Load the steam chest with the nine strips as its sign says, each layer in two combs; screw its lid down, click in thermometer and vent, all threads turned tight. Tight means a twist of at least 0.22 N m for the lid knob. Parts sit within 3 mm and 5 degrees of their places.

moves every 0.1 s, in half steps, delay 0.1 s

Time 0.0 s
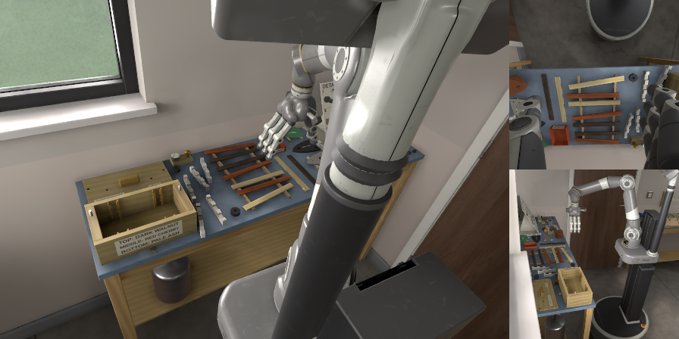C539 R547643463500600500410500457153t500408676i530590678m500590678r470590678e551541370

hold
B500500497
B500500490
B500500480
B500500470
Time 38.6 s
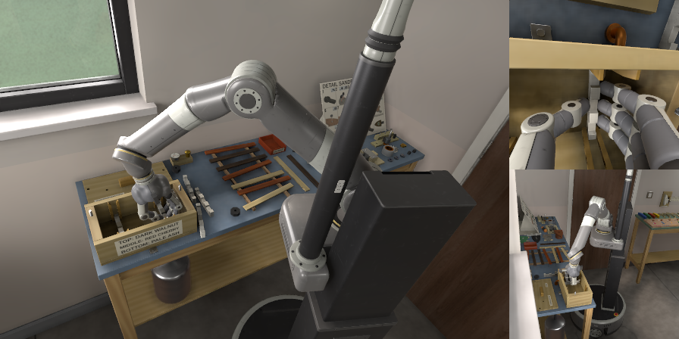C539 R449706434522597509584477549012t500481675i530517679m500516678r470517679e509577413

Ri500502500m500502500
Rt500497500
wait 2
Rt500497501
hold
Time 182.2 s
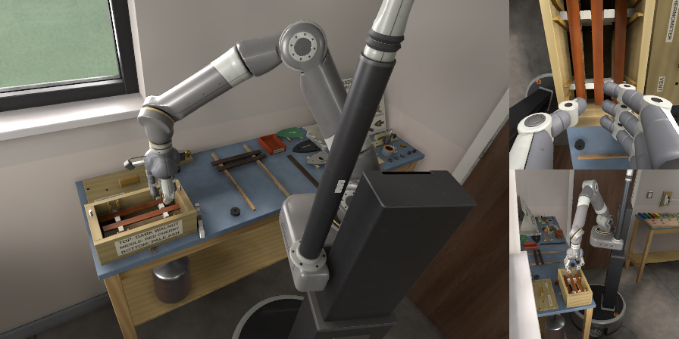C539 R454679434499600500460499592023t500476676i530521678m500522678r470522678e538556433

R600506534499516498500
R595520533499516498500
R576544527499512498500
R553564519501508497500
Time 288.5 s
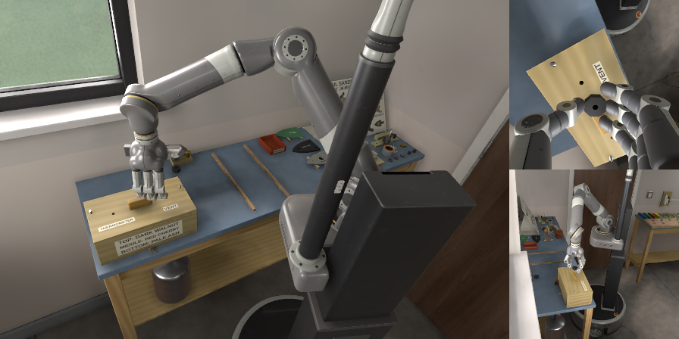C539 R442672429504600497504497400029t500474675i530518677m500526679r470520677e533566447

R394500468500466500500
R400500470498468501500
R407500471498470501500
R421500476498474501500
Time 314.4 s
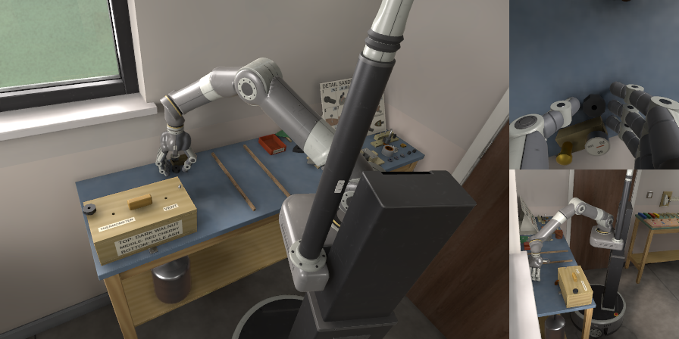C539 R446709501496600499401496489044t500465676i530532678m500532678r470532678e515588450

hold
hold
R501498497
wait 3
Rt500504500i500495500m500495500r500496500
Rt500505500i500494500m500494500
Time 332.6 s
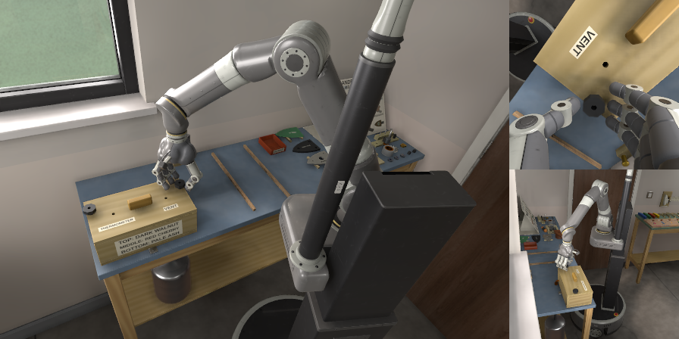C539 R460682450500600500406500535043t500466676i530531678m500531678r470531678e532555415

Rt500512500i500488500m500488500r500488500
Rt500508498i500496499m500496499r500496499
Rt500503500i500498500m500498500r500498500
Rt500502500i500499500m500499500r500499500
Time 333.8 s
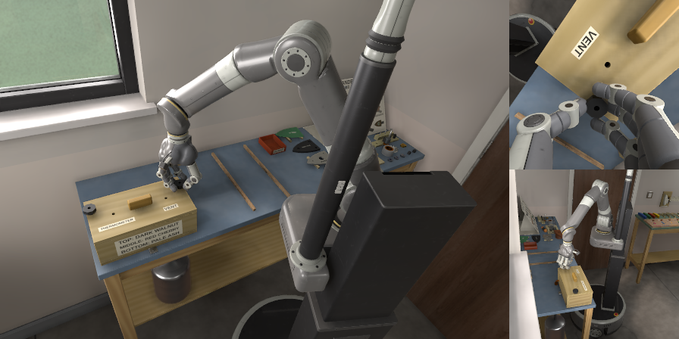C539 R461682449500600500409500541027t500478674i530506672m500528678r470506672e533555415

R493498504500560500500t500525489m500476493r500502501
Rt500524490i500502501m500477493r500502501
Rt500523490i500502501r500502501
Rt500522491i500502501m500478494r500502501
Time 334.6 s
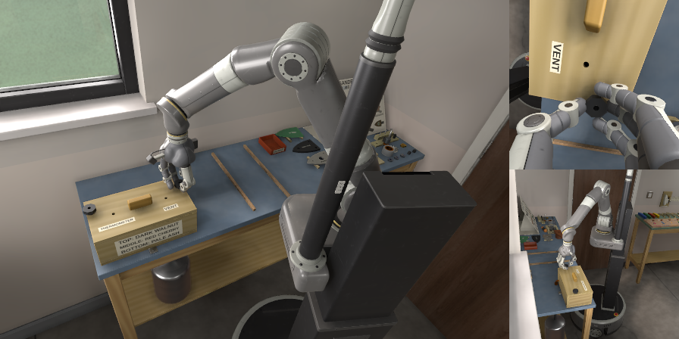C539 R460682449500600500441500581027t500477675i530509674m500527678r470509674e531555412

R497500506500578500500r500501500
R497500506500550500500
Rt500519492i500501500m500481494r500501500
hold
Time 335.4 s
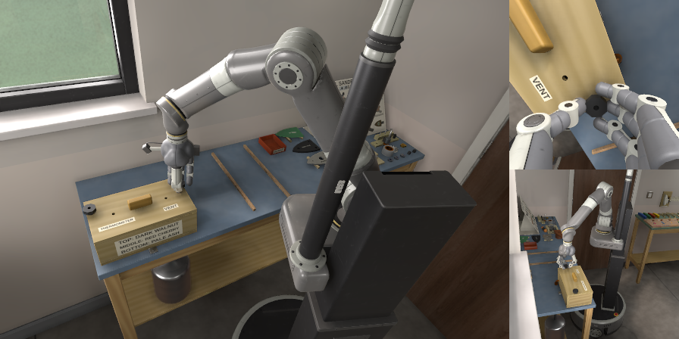C539 R460682449500600500503500600028t500477675i530510674m500527678r470510674e529556406

R499500507500524500500
hold
hold
R499500507500528500500t500518492i500501500m500480494r500501500
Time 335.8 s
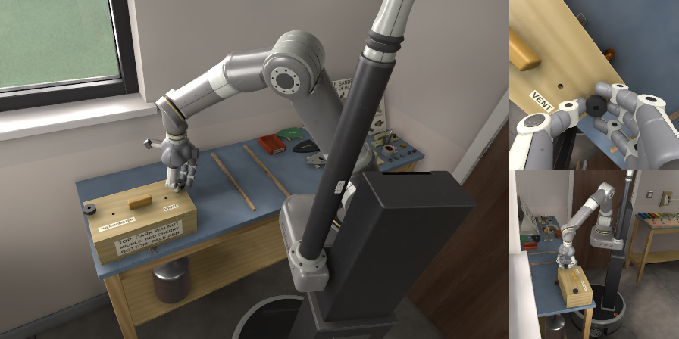C539 R460682449500600500520500598028t500477675i530510674m500528678r470509674e528557403

R501500506500546500500t500518493r500502500
R501500506500536500500t500517493i500502500m500481494
Rm500480494
Rt500519492i500501500
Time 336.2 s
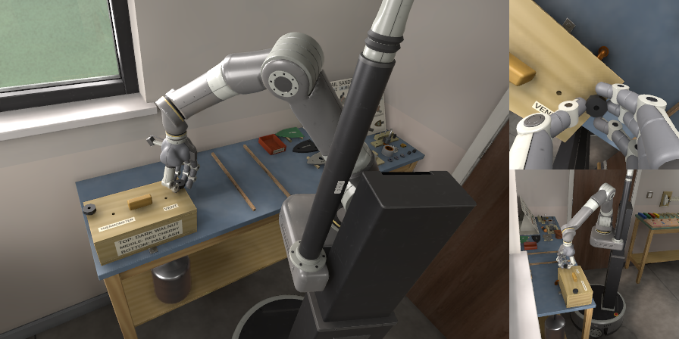C539 R460682449500600500540500592029t500477675i530511674m500528679r470511674e527558402

Rt500521491i500498499m500478493r500498500
Rt500517494m500483495
Rt500506498i500499500m500494499r500499500
Rt500499500i500502501m500501500r500502500
Rt500498500i500504501m500502500r500504500
Rt500497500i500505501m500503500r500505501
Rt500497499i500506500m500504499r500506500
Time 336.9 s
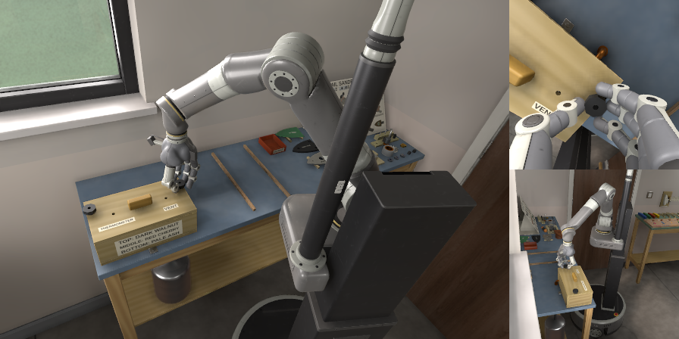C539 R460682449500600500540500591033t500474676i530511674m500530679r470511674e527558402

R500500504t500492500i500514502m500506500r500514503
Rt500492500i500515503m500502500r500515503
Rt500492500i500513503m500499500r500513503
Rt500498500
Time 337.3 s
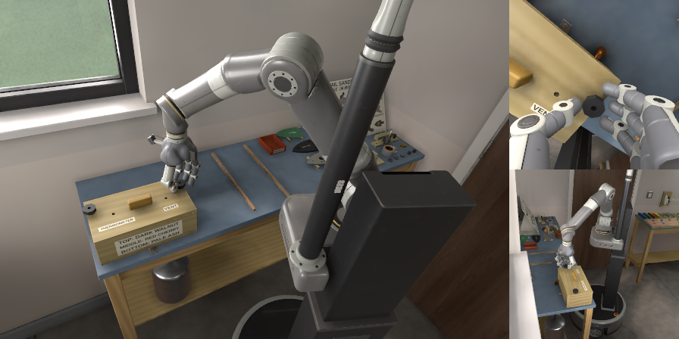C539 R460682450500600500541500591044t500467676i530523676m500534679r470523676e527558402

Ri500504501r500504501
Rt500502500
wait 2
R500478500
R500454500
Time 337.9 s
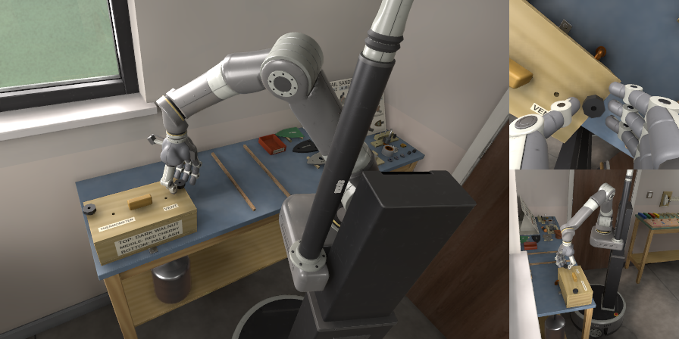C539 R460682450500600500541500591044t500466676i530531678m500532678r470531678e527558402

R500438504500494500500
R499438510500486500500
R496460518500474500500
R494488523502466499500
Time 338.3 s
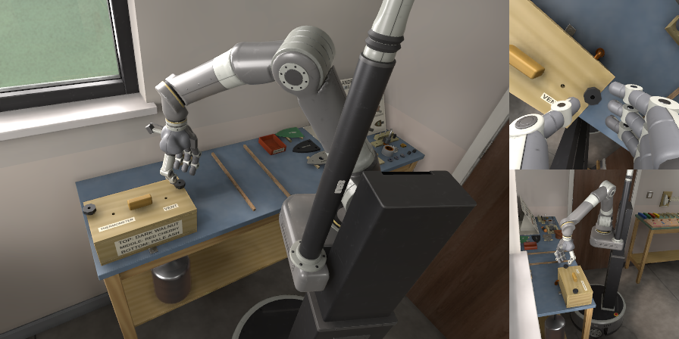C539 R459669451499600500534500594044t500466676i530531678m500532678r470531678e533554403

R494502526503464501500
R494506526501462502500
R496506527501462502500
R495508528501464502500
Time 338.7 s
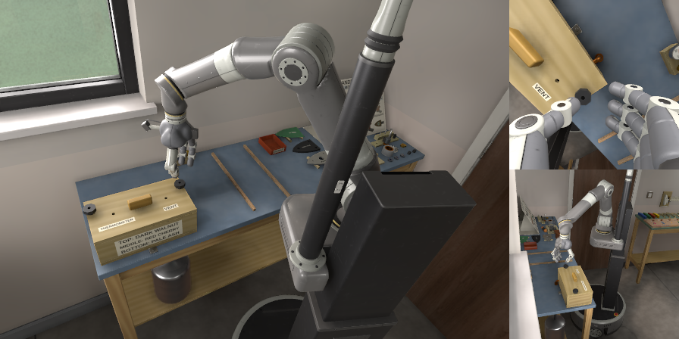C539 R458669457499600501507499600044t500466676i530531678m500532678r470531678e532554408

R494510526503464501500
R494510526503464501500
R495510525501464502500
R496510527501464502500
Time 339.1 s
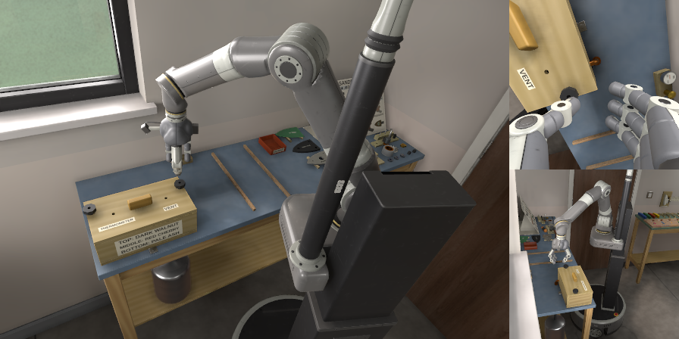C539 R457671462498600502482498598044t500466676i530531678m500532678r470531678e530556411

R494510526503462501500
R494512526503462501500e490510515
R494512526503464501500
R494510526503464501500
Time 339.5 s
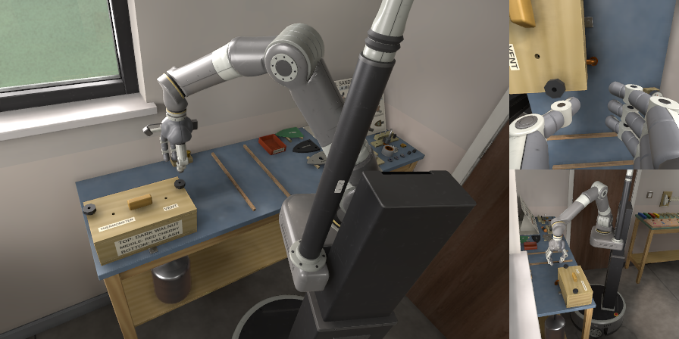C539 R455674468497600503455496589044t500466676i530531678m500532678r470531678e529557416

R496510527503464501500
R496512527503464501500
R494510526503462501500
R494510526503462501500
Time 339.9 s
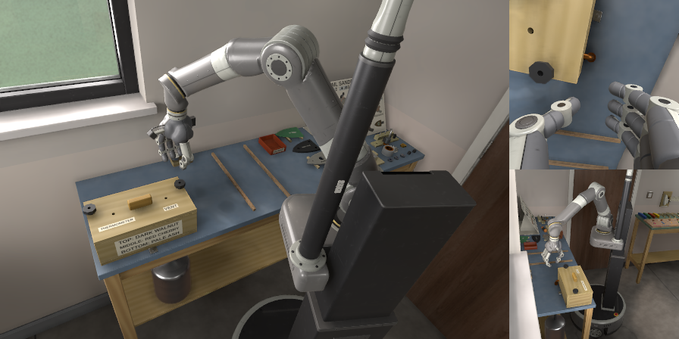C539 R454676474496600503432495573044t500466676i530531678m500532678r470531678e527559421

R495510525503464501500
R495512525502464499500
R494512526504464498500
R494512526504464500500
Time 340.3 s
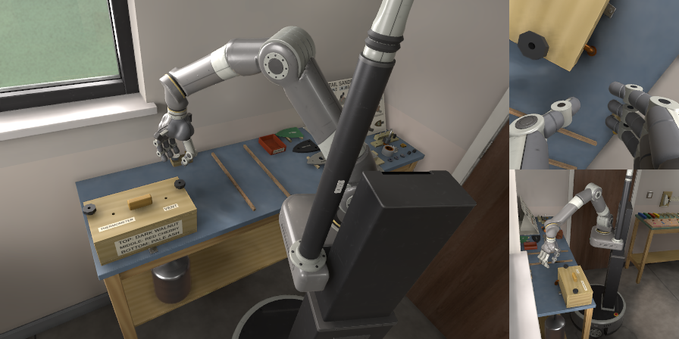C539 R453679480495600504412494547044t500466676i530531678m500532678r470531678e526562428

R496510527503464501500
R496510527503464501500
R494510526504464500500
R494510526504464500500
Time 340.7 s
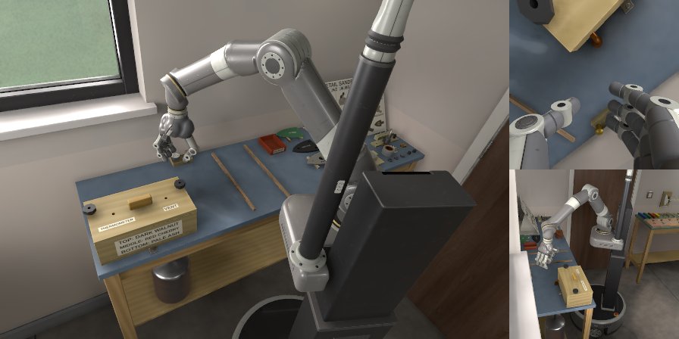C539 R452681485494600505403493524044t500466676i530531678m500532678r470531678e526564432

R494512523503462501500
R496512527504462500500
R495510528504464500500
R493510524504464500500
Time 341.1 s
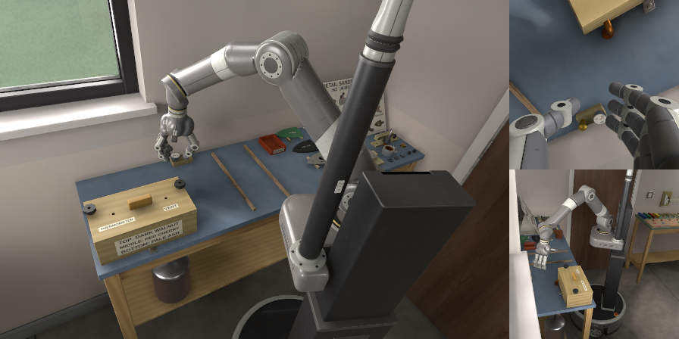C539 R450684491493600506400493495044t500466676i530531678m500532678r470531678e526567437

R495512528504464500500
R495512528504464500500
R495512525504464498500
R495510525504464498500e496516518
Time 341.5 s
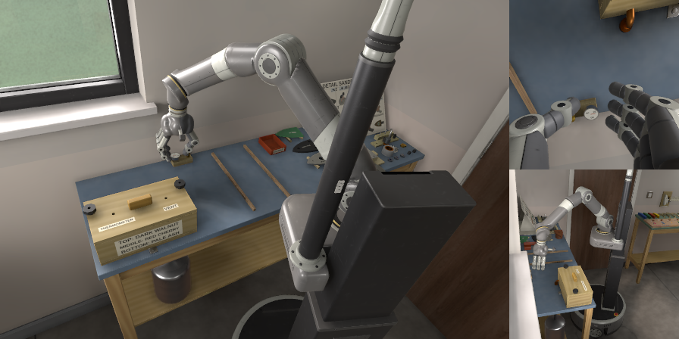C539 R449686497492599507405494468044t500466676i530531678m500532678r470531678e526570443

R494510526504464500500
R494510526504464500500
R495512525504462500500
R495510528504464500500
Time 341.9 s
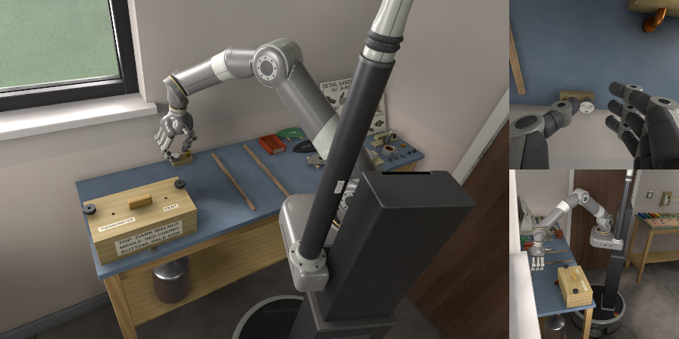C539 R447689503491599507418497443044t500466676i530531678m500532678r470531678e525574447

R495512525506464499500
R494510526506464499500
R495512525505464497500
R495510525504466498500
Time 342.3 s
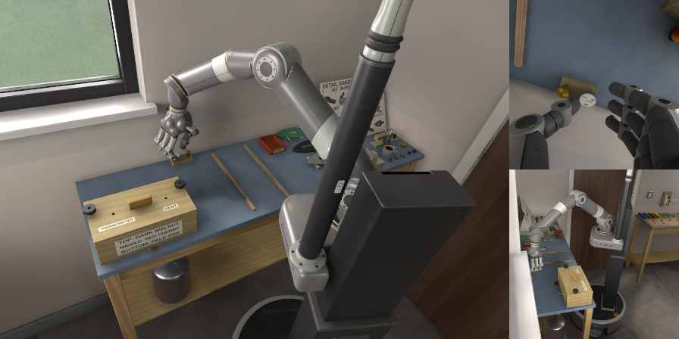C539 R446691508490599509438500422044t500466676i530531678m500532678r470531678e525577453

R495508521504472500500
R497506515503480501500
R499502507502488499500
hold
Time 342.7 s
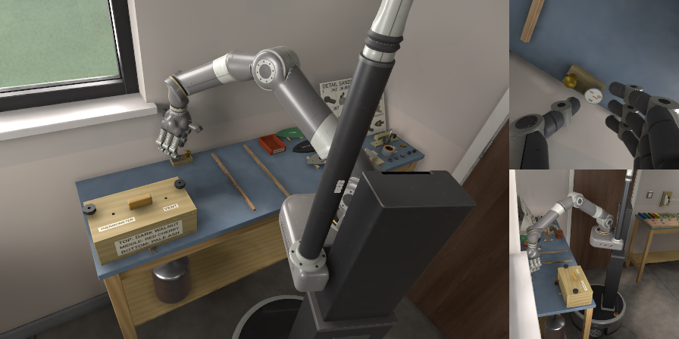C539 R445693513489599509456503410044t500466676i530531678m500532678r470531678e526581457

hold
hold
R496516502t500498500i500503500m500502500r500503500
R491532505
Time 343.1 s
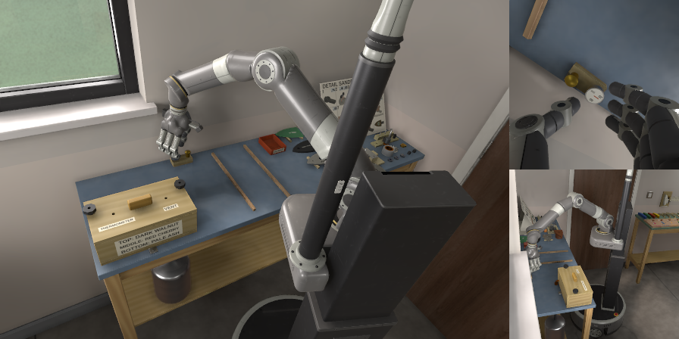C539 R445693513489599509458504409044t500466676i530531678m500532678r470531678e526581457

R493538504
R496534502
R500530500
R500526500
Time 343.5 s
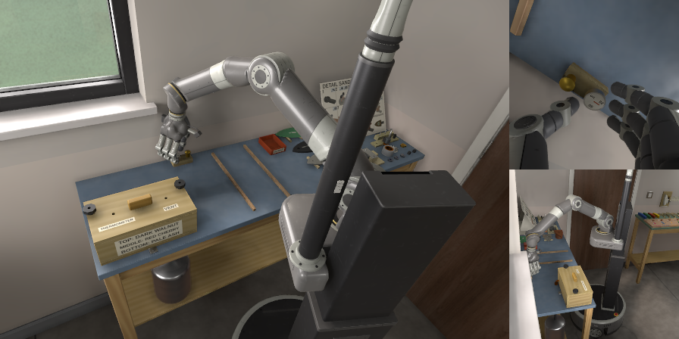C539 R444701514489599509458504410047t500464676i530534678m500534679r470534678e523586459

R500516500
hold
R500498500
hold
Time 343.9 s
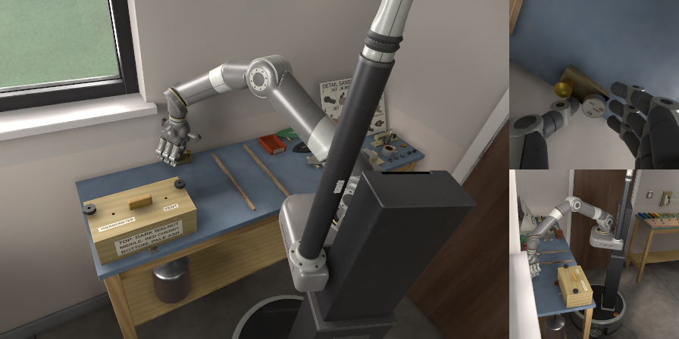C539 R444704514489599509458504410047t500464676i530534678m500534679r470534678e523588459

Rt500504500i500495500m500495500r500496500
Rt500505500m500494500r500495500
Ri500494500m500494500r500495500
Rt500505500i500494500m500494500r500495500
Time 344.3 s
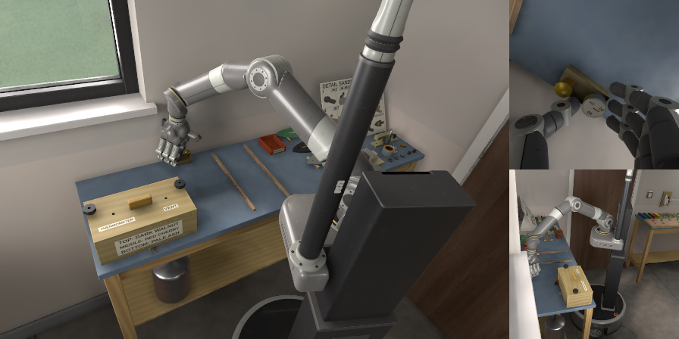C539 R444704514489599509458504410042t500466676i530531678m500531679r470531678e523588459

Rt500505500r500495500
Rt500502499i500499499m500498499r500499499
Rt500504498i500499499m500497498r500499499
Rt500506498i500499499m500495498r500499499
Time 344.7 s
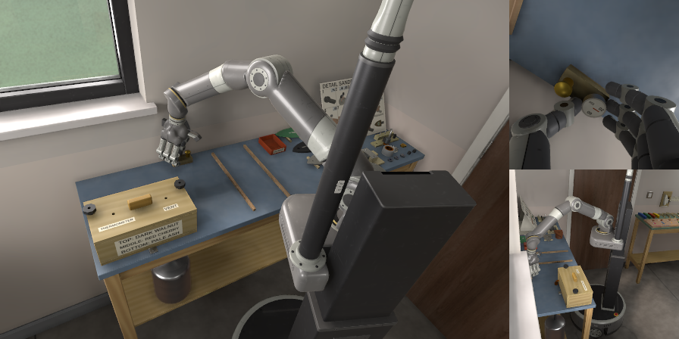C539 R444704514489599509458504410035t500470676i530526678m500528679r470526678e523588459

R500498500
R500492500t500506499i500498500m500494499r500498500
R500484500m500493499
R502474499i500498500r500498500
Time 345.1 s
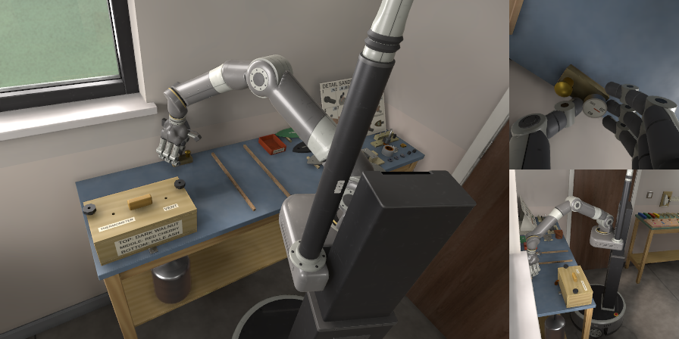C539 R443704514489599509458504410034t500472675i530525677m500528678r470525677e523588459

R502466499t500505499m500491498r500498500
R500462500i500498500
R500464500
R500478500
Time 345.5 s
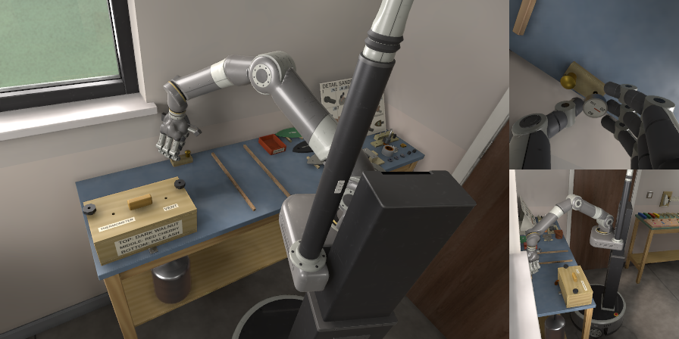C539 R444697514489599509457504410034t500472675i530523677m500529679r470523677e524584458

hold
hold
hold
R495492478
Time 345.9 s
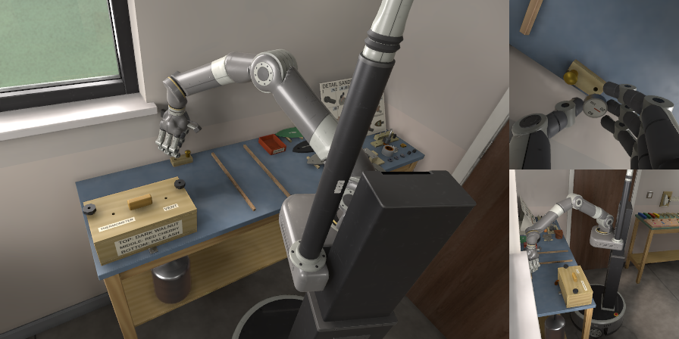C539 R443694514489599509458504410034t500472675i530522677m500529679r470523677e525583458

R488484452
R481476426e493466458
R477472410498500501500e493464449
R474468401498498501500
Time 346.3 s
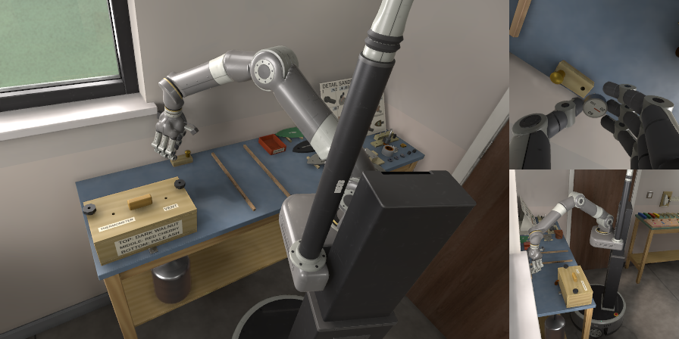C539 R440691502489599509458503409034t500472675i530522677m500529679r470523677e524576449

R474468398
R474466396
R473468394497498499500
R472468397
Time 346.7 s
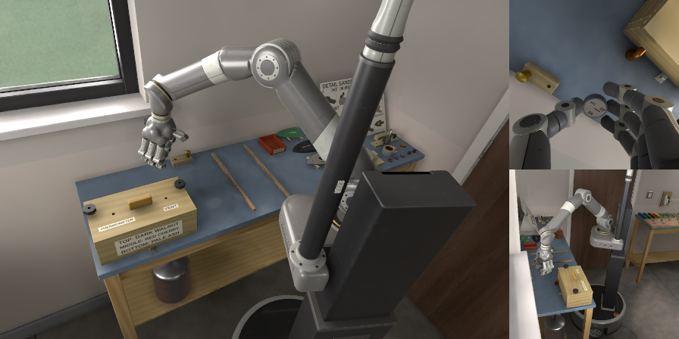C539 R435684482488599509458503409034t500472675i530522677m500529679r470523677e524571441

R472468397
R473468394
R473466394497498499500
R472466397
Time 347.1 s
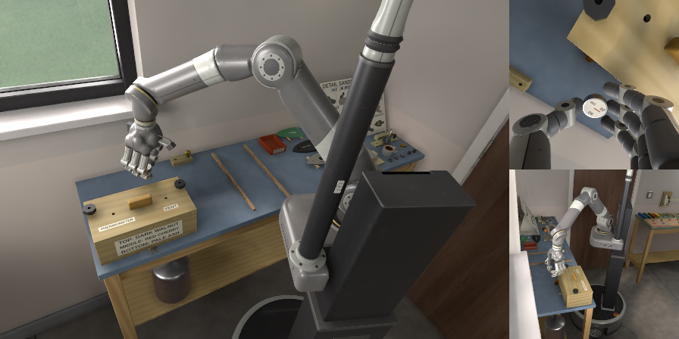C539 R429677459488599507459502409034t500472675i530522677m500529679r470523677e523566430

R473468399
R474470396497498499500
R472474397
R473484399e483506452
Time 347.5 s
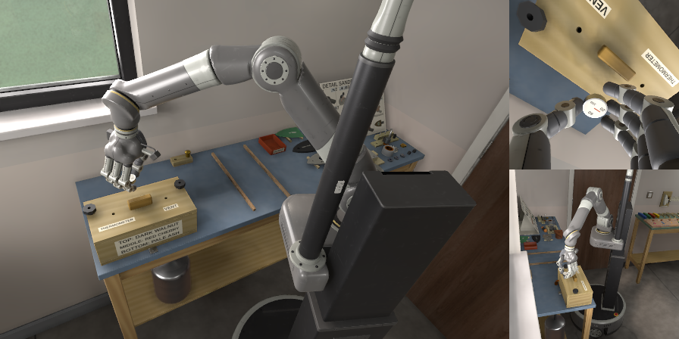C539 R423670436489599506460501408034t500472675i530522677m500529679r470523677e522565421

R474500405e480510454
R483522434
R493536470t500506499m500490498r500499500
R499526494
